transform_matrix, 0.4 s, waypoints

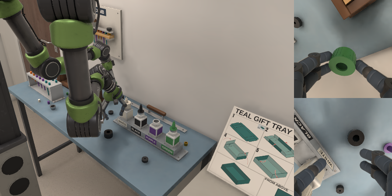R 397 12 111, -1 0 -100, -90 43 1, 56, tips 0 -37 146, 12 36 147, -12 36 147. L 613 263 119, 9 -29 -95, 64 75 -17, 36, tips 0 28 145, 12 -26 146, -12 -26 147. Base. Camera -260 -781 804, 65 57 -50, 67 -74 3
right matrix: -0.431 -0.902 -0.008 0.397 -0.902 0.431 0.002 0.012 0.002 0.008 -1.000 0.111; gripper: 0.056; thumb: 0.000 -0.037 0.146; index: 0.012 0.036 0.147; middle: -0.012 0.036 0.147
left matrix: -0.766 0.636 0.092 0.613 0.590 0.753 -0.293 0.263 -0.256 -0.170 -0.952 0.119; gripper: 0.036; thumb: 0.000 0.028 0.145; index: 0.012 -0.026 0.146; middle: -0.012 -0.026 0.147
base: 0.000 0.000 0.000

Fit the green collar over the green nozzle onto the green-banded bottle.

right matrix: 0.137 -0.991 0.000 0.357 -0.991 -0.137 0.002 0.009 -0.002 0.000 -1.000 0.059; gripper: 0.057; middle: -0.012 0.037 0.147
left matrix: -0.796 0.597 0.101 0.582 0.549 0.783 -0.293 0.120 -0.254 -0.178 -0.951 0.145; gripper: 0.022; thumb: 0.000 0.021 0.144; index: 0.012 -0.023 0.145; middle: -0.012 -0.020 0.146
